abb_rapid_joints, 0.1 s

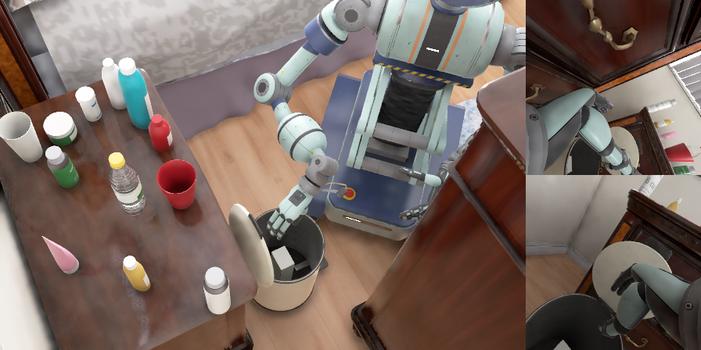R joints 25 34 -43 110 -9 -85 72, 568 -242 475, 26 -12 -96, 85 -45 29, 60, tips 15 9 124, 21 84 126, 4 84 125, -12 84 122. L joints -5 23 -23 136 16 -34 109, 447 36 654, 34 -94 7, -92 -31 26, 96, tips 15 12 123, 21 -106 124, 4 -106 125, -13 -107 122. Torso joints 60. Camera 1222 -145 2029, -45 -12 -88, -30 95 2
T_ROB_R: MoveAbsJ [25.4,34.0,-43.3,109.5,-9.0,-85.0,72.4], vmax, fine, tool0;
T_ROB_R: g_MoveTo 60.2;
T_ROB_R: Set_thumb [15.1,9.0,124.1];
T_ROB_R: Set_index [20.9,84.3,125.5];
T_ROB_R: Set_middle [4.1,84.0,125.3];
T_ROB_R: Set_ring [-12.4,84.5,121.6];
T_ROB_L: MoveAbsJ [-5.2,23.0,-23.3,135.7,16.0,-34.5,109.1], vmax, fine, tool0;
T_ROB_L: g_MoveTo 96.0;
T_ROB_L: Set_thumb [15.0,12.0,123.1];
T_ROB_L: Set_index [21.1,-105.6,124.2];
T_ROB_L: Set_middle [4.0,-106.2,125.3];
T_ROB_L: Set_ring [-12.6,-106.9,121.5];
Set_torso [59.9];

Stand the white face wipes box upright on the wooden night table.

T_ROB_R: MoveAbsJ [25.9,31.6,-43.8,105.8,-7.4,-87.5,73.7], vmax, fine, tool0;
T_ROB_R: g_MoveTo 60.0;
T_ROB_R: Set_thumb [15.2,8.9,124.1];
T_ROB_R: Set_index [20.9,84.1,125.5];
T_ROB_R: Set_middle [4.1,83.6,125.3];
T_ROB_L: MoveAbsJ [-5.2,23.0,-23.3,135.7,16.0,-34.4,109.1], vmax, fine, tool0;
